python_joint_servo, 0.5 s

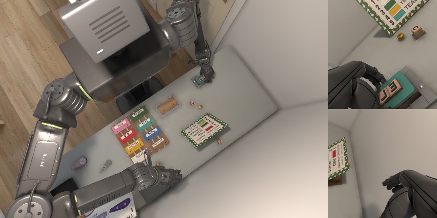R joints 105 45 -124 123 -126 36 -127, 456 -87 343, 0 0 -100, 72 69 0, 81, tips 13 -10 103, 18 89 104, 3 90 105, -11 90 102, -24 88 86. L joints -55 36 3 99 4 -7 33, 167 383 32, 1 1 -100, -100 -1 -1, 40, tips 12 -10 105, 20 -62 105, 5 -62 104, -8 -35 47, -18 -35 43. Torso joints 880. Base. Camera 326 -28 1162, -12 8 -99, 55 84 1
right.servo_j([1.837, 0.782, -2.167, 2.144, -2.197, 0.636, -2.213])
right.gripper.move(0.081)
right.move_thumb(0.013, -0.010, 0.103)
right.move_index(0.018, 0.089, 0.104)
right.move_middle(0.003, 0.090, 0.105)
right.move_ring(-0.011, 0.090, 0.102)
right.move_little(-0.024, 0.088, 0.086)
left.servo_j([-0.960, 0.634, 0.044, 1.722, 0.073, -0.123, 0.570])
left.gripper.move(0.040)
left.move_thumb(0.012, -0.010, 0.105)
left.move_index(0.020, -0.062, 0.105)
left.move_middle(0.005, -0.062, 0.104)
left.move_ring(-0.008, -0.035, 0.047)
left.move_little(-0.018, -0.035, 0.043)
torso.move(0.880)
base.move(0.000, 0.000, 0.000)

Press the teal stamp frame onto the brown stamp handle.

right.servo_j([1.840, 0.778, -2.166, 2.143, -2.191, 0.637, -2.215])
left.servo_j([-0.955, 0.630, 0.039, 1.713, 0.071, -0.123, 0.567])
left.gripper.move(0.025)
left.move_thumb(0.017, -0.053, 0.089)
left.move_index(0.018, -0.041, 0.099)
left.move_middle(0.005, -0.043, 0.098)
left.move_ring(-0.009, -0.035, 0.047)
torso.move(0.879)
